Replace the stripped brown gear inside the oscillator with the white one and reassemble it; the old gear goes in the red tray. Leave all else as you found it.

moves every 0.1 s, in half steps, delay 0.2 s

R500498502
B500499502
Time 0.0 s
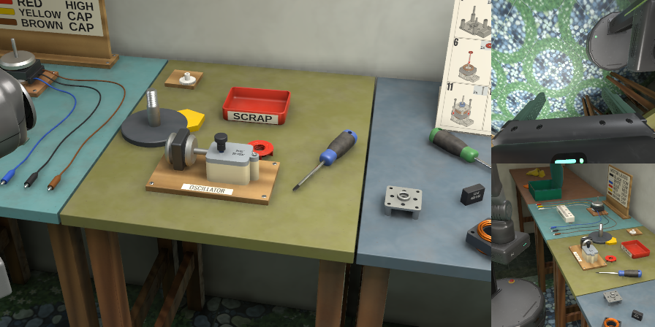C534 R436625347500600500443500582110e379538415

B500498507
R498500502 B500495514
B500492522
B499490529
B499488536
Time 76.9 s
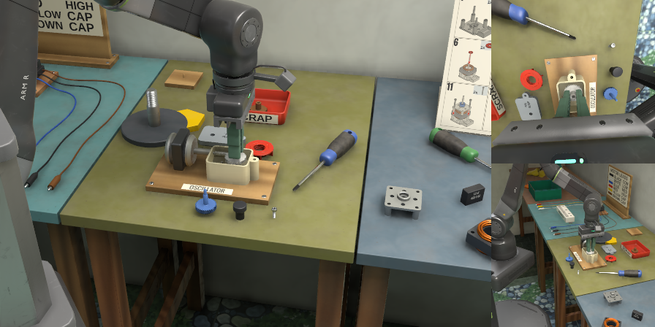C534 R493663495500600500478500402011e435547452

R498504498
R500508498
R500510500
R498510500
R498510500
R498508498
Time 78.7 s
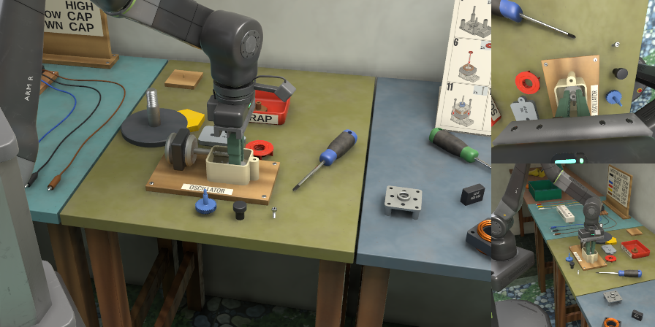C534 R493668495500600500477500403013e436548454

hold
R500496500
R498480500
R498464496
R488456483
R478456464
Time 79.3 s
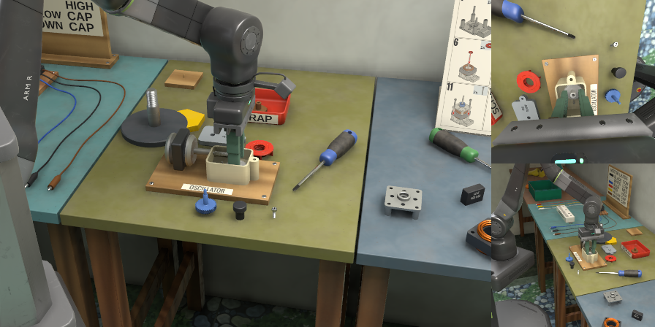C534 R493664495500600500477500403020e435547452

R463464440
R455478423
R455496427
R461510440
R475520461
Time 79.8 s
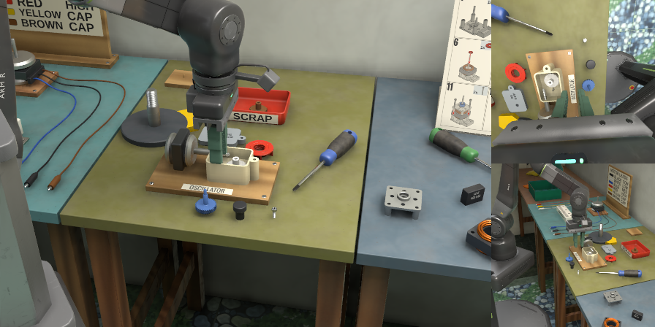C534 R484657479500600500477500403020e424540438

R485522478500500500500
R493520491
R496514496
R498508500
hold
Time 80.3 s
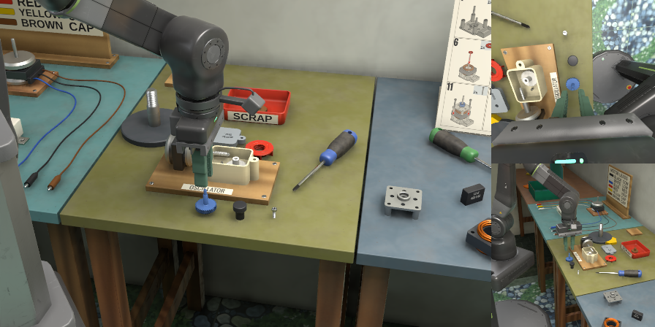C534 R480662473500600500477500403020e423540437

hold
hold
R500510498
R500524498
R498536500
R498538500
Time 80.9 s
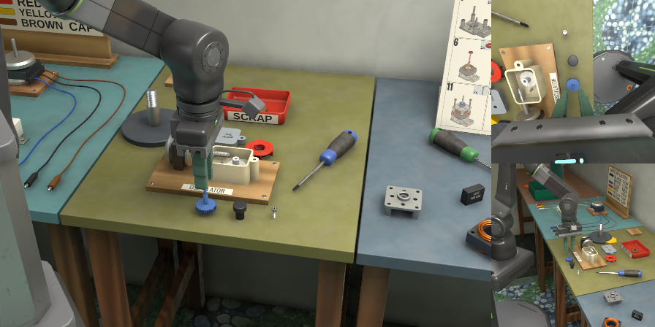C534 R480664473500600500477500403020e425540439

R498530500
R498520500
R498510498
hold
hold
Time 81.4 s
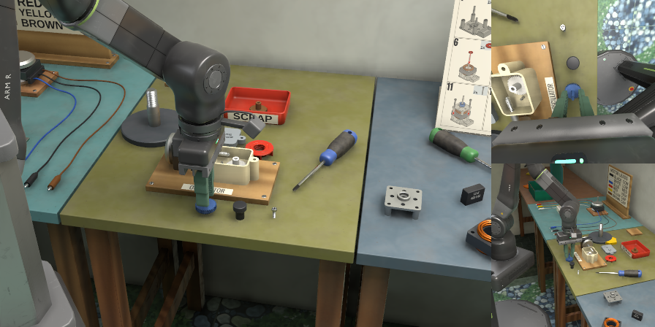C534 R480672473500600500477500403020e429542443

R498500500500500500487
hold
hold
hold
hold
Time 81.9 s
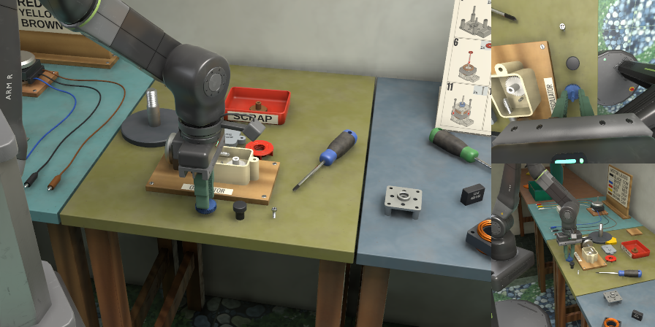C534 R480672473500600500477500403007e429542443

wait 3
R498486500
R498472500
R500462504
R503458512
R508448531
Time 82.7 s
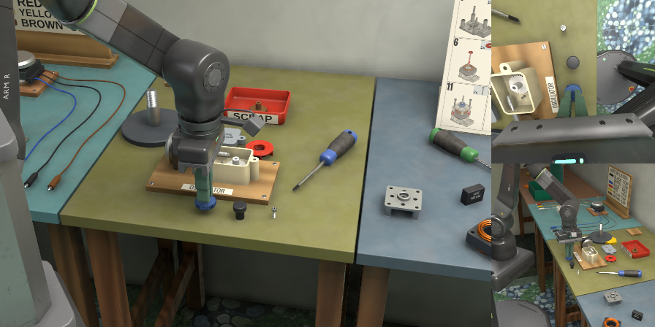C534 R480669473500600500477500403007e427541440

R512444549
R515450563
R516462571
R516482567
R513500557
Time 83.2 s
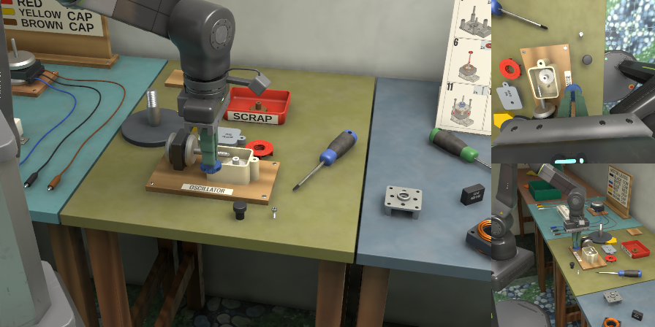C534 R484655485500600500477500403007e425541442

R508516535
R504524518
R501526506
R498520500
R498512498
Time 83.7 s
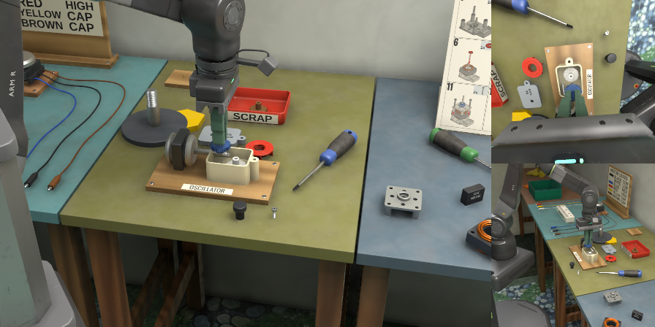C534 R487658496500600500477500403007e429544449

hold
hold
hold
R498500498
R498504498
R500508500
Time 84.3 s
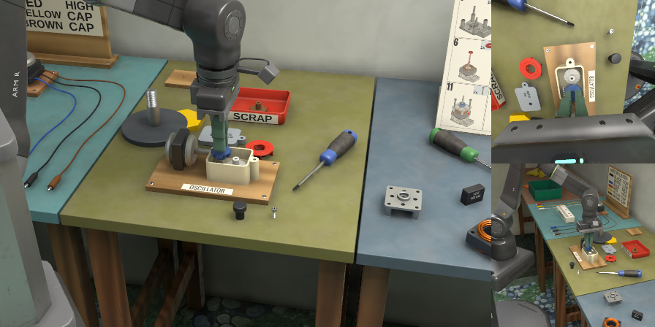C534 R487660496500600500477500403007e430545450

R500510500
R498510500
R498508498
R498508498
R498510498
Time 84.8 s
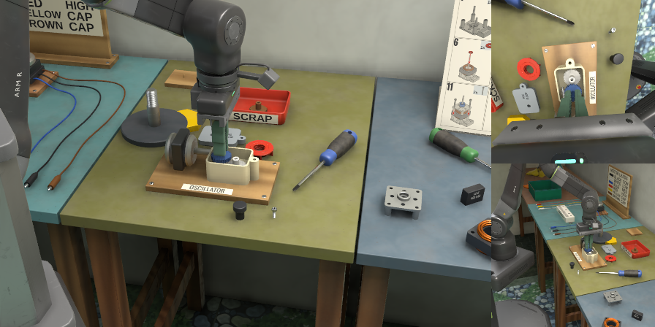C534 R487663496500600500477500403007e431545451

R498508498
R498504498
R498502498
hold
hold
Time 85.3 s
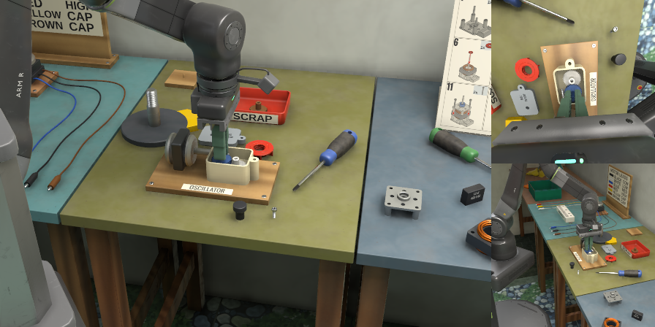C534 R487665496500600500477500403007e432546452

hold
R498500500500498500514
hold
hold
hold
R500498498
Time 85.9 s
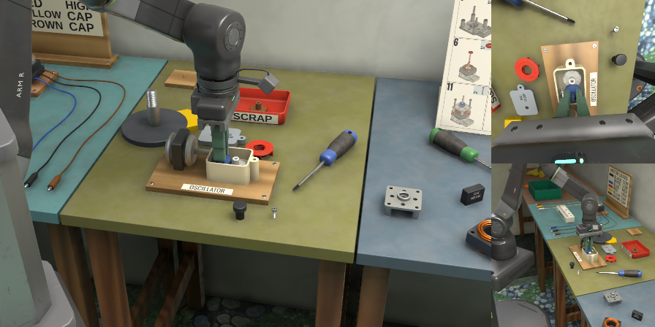C534 R486665496500600500478500402021e432546452

hold
R500492498
R498482500
R498470500
R498462500
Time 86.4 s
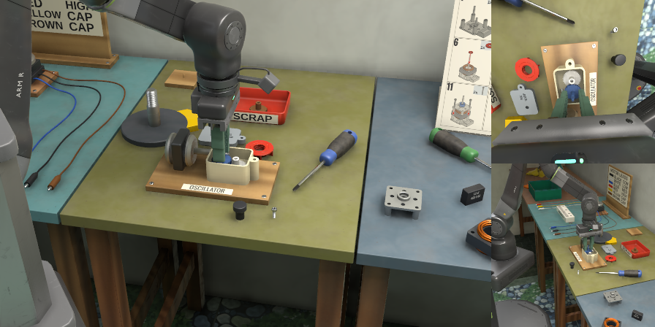C534 R487663496500600500478500402021e431545451

R499456508500500500540
R497452527500502500540
R494462557500502500540
R494484587500500500540
R494512603500500500533
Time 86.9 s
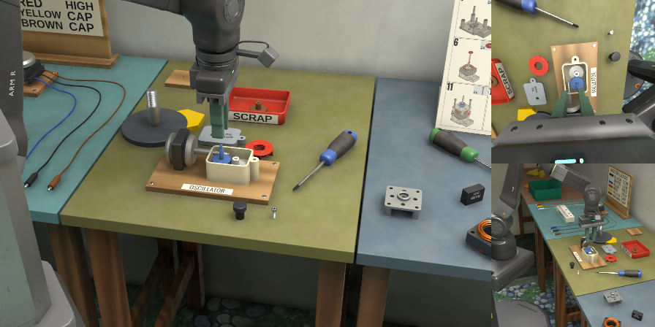C534 R486652503500600500477500403040e428544450

R494532603
R494544587
R495552563
R496548539
R496540521
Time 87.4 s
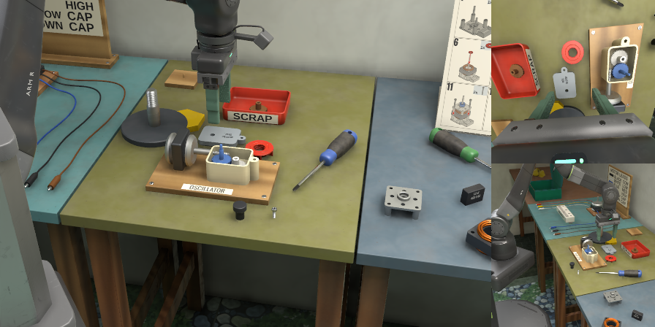C534 R485661527500600500477500403073e433554468

R497528508
R498520500
R500510498
hold
hold
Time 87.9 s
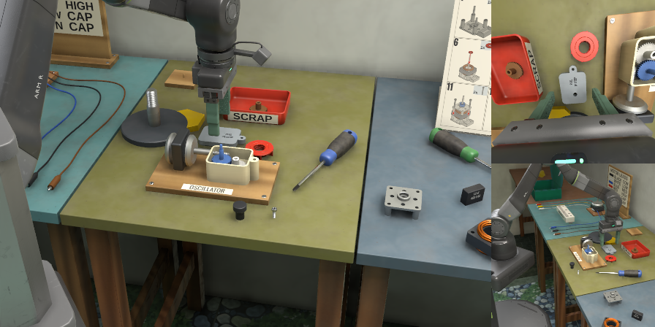C534 R485669530500600500477500403073e435557472

hold
R500508498
R500518496
R500524498
R500524498
R500520498
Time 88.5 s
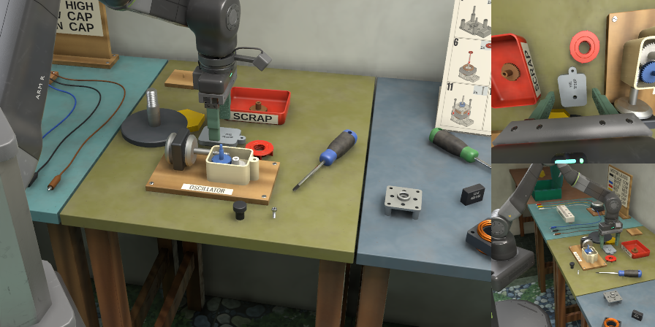C534 R485672530500600500477500403073e436558474

R500514498
hold
R498502498
R498500500500500500480
hold
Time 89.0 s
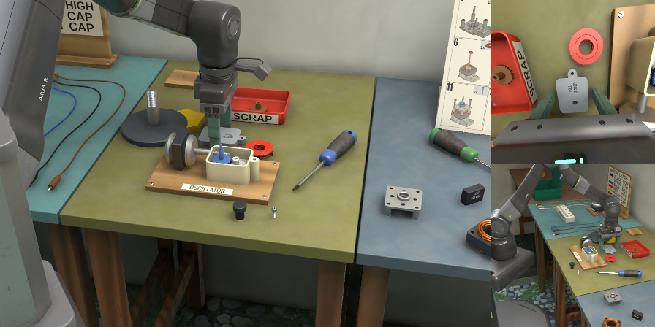C534 R485676530500600500477500403073e436560475

R500498498
hold
hold
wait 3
R498482498
R498466498
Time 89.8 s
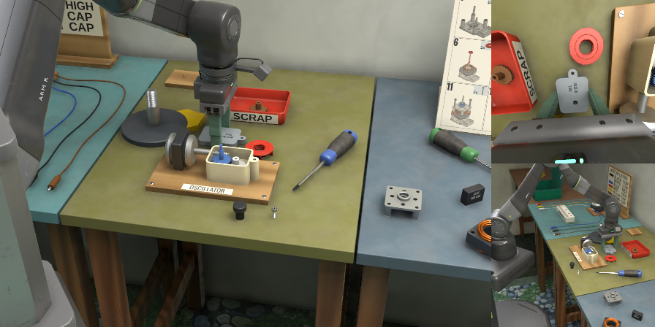C534 R485676530500600500477500403057e437560475

R498456498
R500450498
R501440488
R503432471
R508430445
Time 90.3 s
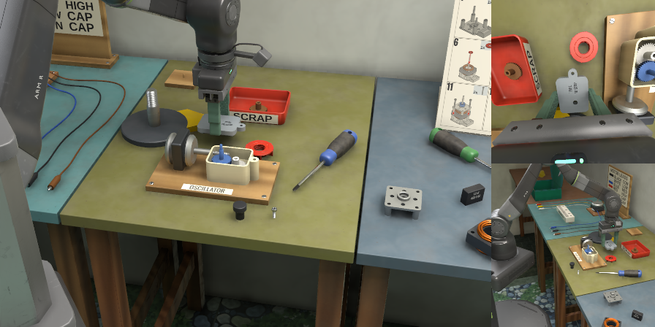C534 R485666530500600500477500403057e434555470

R513436418
R517450401
R516468397
R516492408498498500500
R511512424
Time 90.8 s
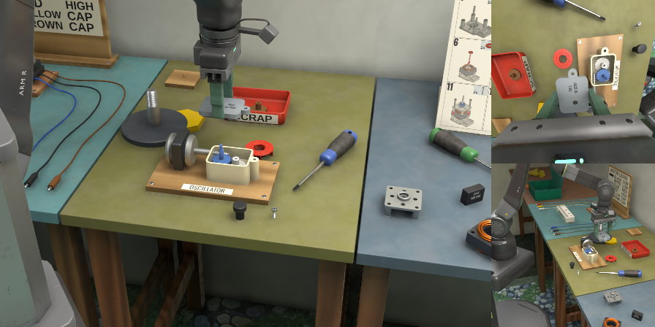C534 R488650511500600501477501403057e430545452

R506526451
R503530475
R501526492
R498520498
R498510498
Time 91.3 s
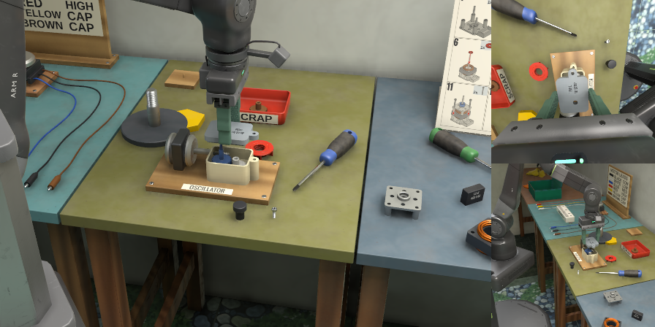C534 R491655496500600500478500402057e431544449

hold
R498498500
hold
hold
hold
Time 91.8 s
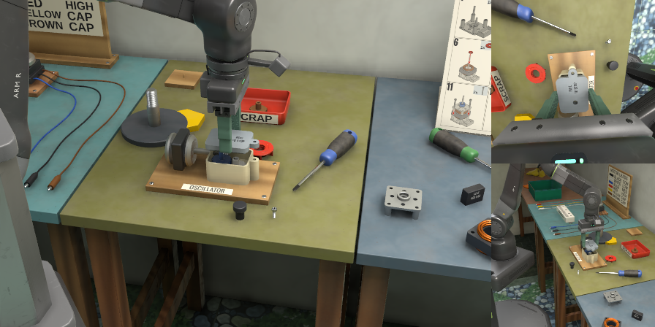C534 R491657496500600500478500402057e431545449

R500502498
R500506498
R498508500
R498508500
R498510500
R498510498
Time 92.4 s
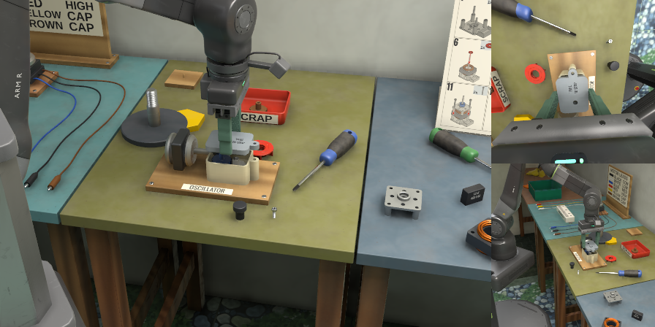C534 R491658496500600500478500402057e432545450

R498510498
R498508498
R500508498
R500510500
R498510500
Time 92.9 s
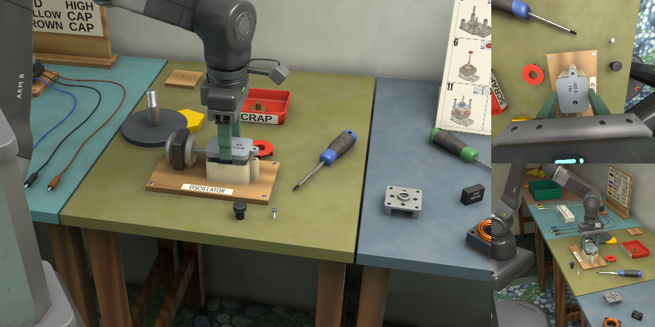C534 R491661496500600500478500402057e433546451

R498508498
R498506498
hold
R498502500
hold
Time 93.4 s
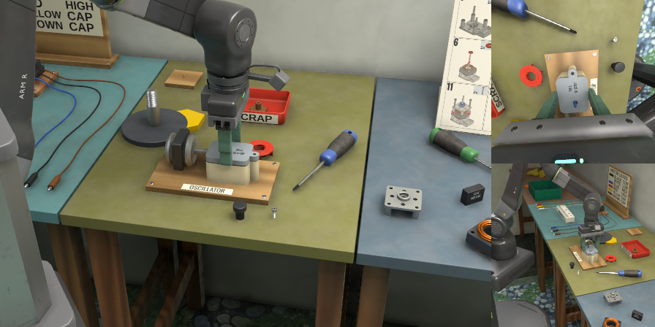C534 R491664496500600500478500402057e434547452

hold
hold
R500498498500500498516
hold
hold
hold
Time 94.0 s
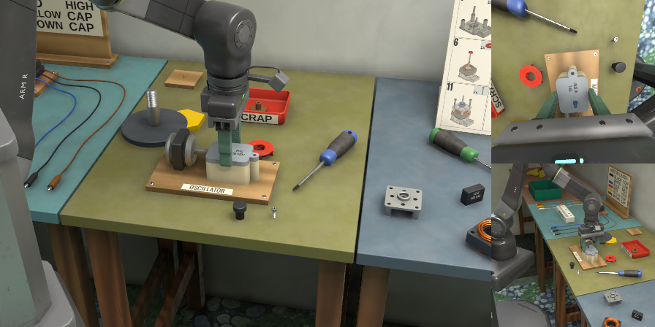C534 R491664496501600500478500402057e433547452

hold
hold
R498494500
R498484500
R498474498
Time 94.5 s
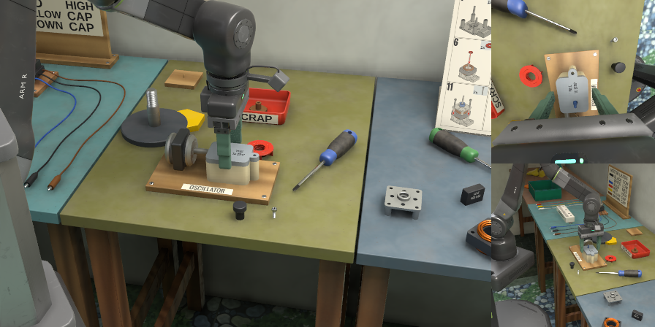C534 R491664496501600500478500402073e433546452

R500468498
R503462494500500500460
R508456483500500500460
R520460463500500500460
R536474442
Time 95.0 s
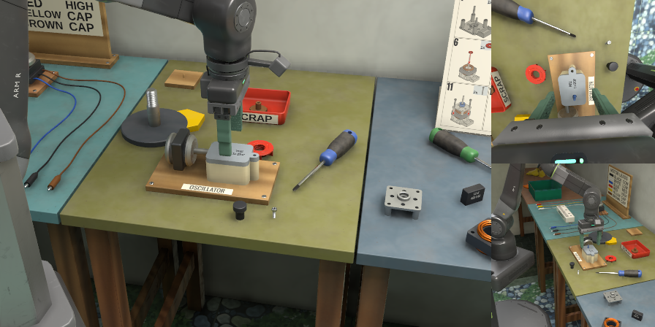C534 R492654494501600500478500402073e430544447

R548494428
R549514422500500500464
R546532426
R539546437
R529550452
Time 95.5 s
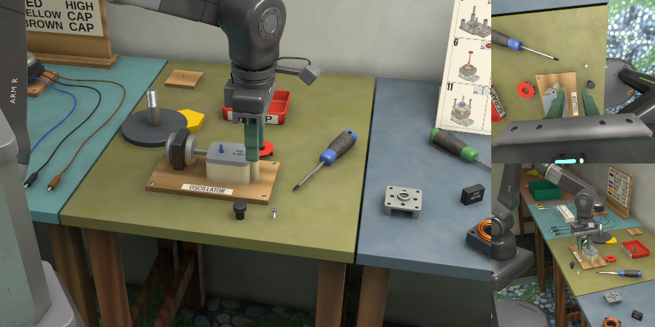C534 R504655476500600501478501402033e435544441

R518550468
R510544481
R503534492
R500524498
R498518500
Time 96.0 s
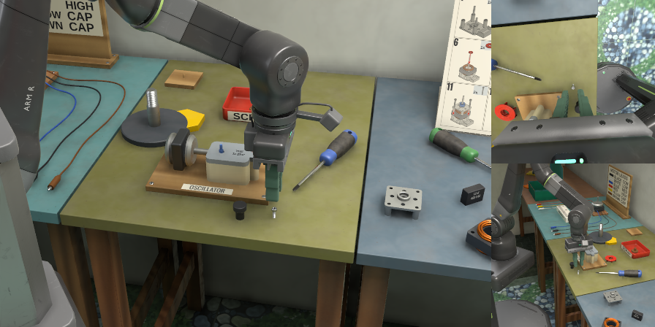C534 R509667468500600500478500402018e443547443

R498510500
hold
hold
R500506500
R500514500
R498518500
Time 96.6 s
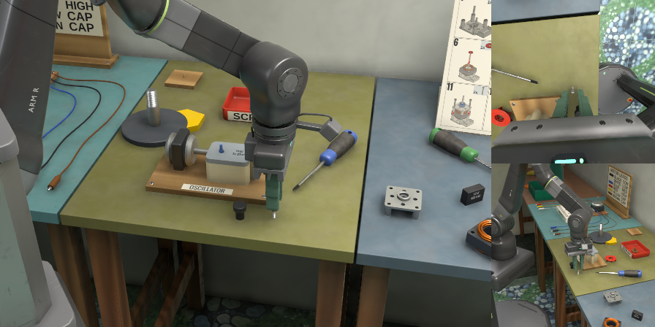C534 R509670468500600500478500402018e445548444

R498514500
R498508500
hold
hold
R498498500500500500482
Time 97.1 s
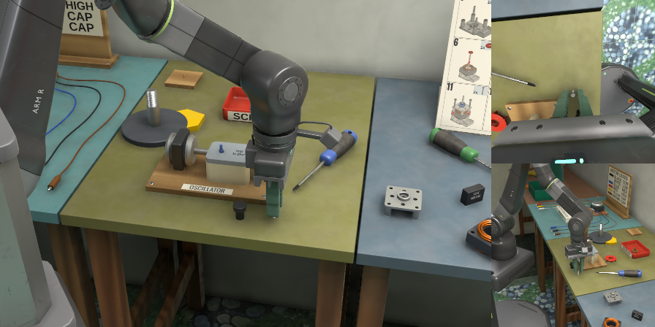C534 R509674468500600500478500402018e447549446

hold
hold
hold
hold
hold
hold
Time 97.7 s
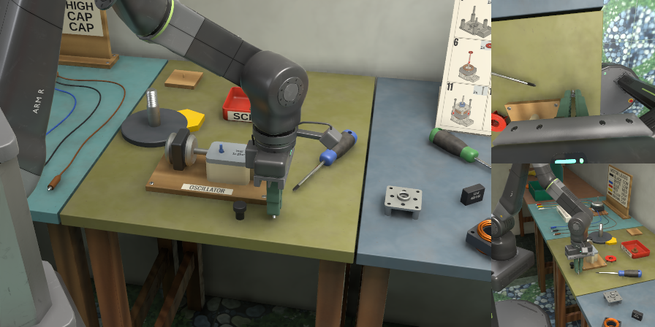C534 R509674468500600500478500402008e447549446

hold
R498486498
R498472500
R497462506
R494456517
R488444536
R480438553
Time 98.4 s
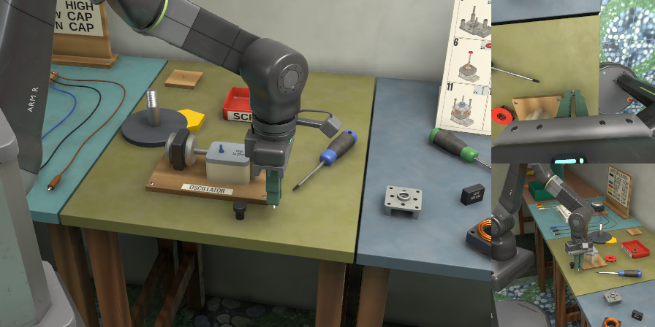C534 R508666470500600500478500402008e443547444

R476440567
R476452573
R478470569
R481486559
R484506540
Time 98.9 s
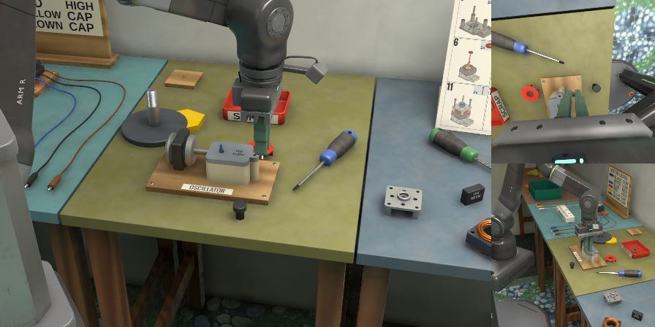C534 R503653487500600500478500402008e436545446

R490520521
R497524506
R498518500
R498510498
hold
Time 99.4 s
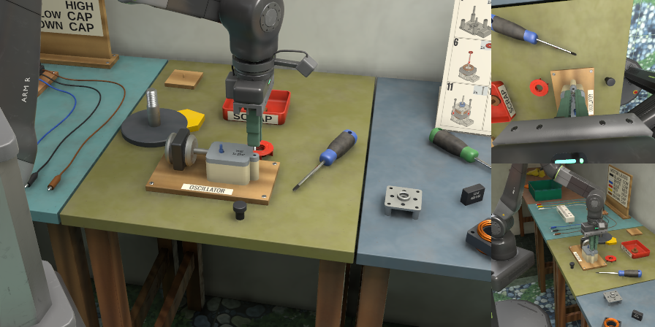C534 R501657493500600500478500402008e437547450

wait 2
R500500500
R500504500
R498508500
R498508498
R498508498
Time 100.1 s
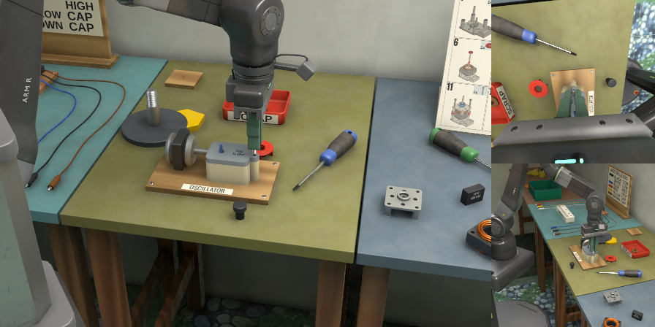C534 R501658493500600500478500402008e437547451

R498508500
R498508500
R498508500
R500508498
hold
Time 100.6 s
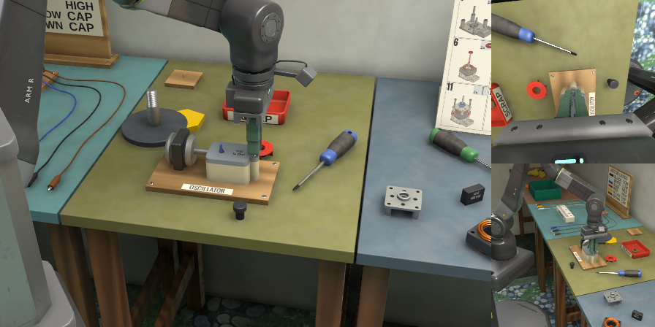C534 R501661493500600500478500402008e438548452

hold
hold
R500500498500544500500
R500500498500588500500
R498500498500602500500
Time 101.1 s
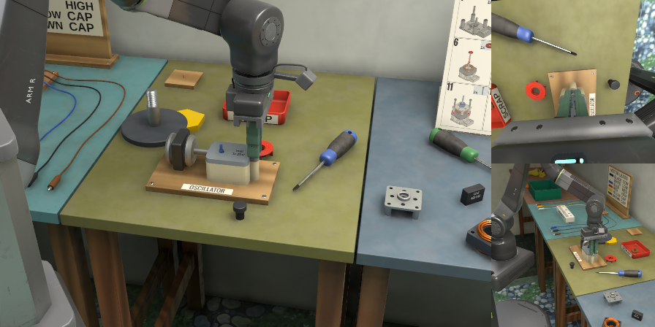C534 R501662493500600500474500403008e439548452

R498500498500604500500
R498500498500604500500
R498500498500604500500
R498500498500604500500
R498500498500604500500
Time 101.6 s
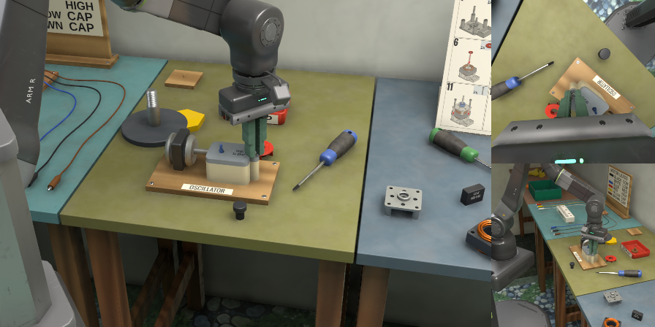C534 R501662493500600500406500465008e439548452

R498500498500604500500
R498500498500604500500
R498500498500604500500
R498500498500602500500
R498500500500602500500
